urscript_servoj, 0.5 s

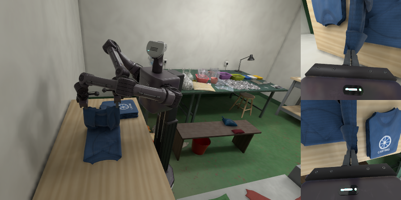R joints 136 24 -113 133 -71 35 30, 304 -115 257, -7 -20 -98, -28 -94 21, 2. L joints 108 -5 -107 63 -56 39 -26, 513 -175 257, -13 -42 -90, 26 86 -43, 2. Torso joints 750. Base. Camera 637 849 852, -48 -74 -46, -86 50 9
servoj([2.3674, 0.4135, -1.9654, 2.3291, -1.2364, 0.6075, 0.5221]) # right
rq_move(250) # right
servoj([1.8905, -0.0952, -1.8725, 1.0950, -0.9765, 0.6775, -0.4489]) # left
rq_move(250) # left
set_torso([0.750])
set_base([0.000, 0.000, 0.0000])

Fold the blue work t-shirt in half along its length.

servoj([2.3433, 0.3857, -1.9653, 2.3167, -1.2267, 0.5881, 0.5405]) # right
rq_move(255) # right
servoj([1.8756, -0.0624, -1.8700, 1.1320, -0.9671, 0.6531, -0.4520]) # left
rq_move(249) # left
set_base([0.000, 0.000, 0.0002])
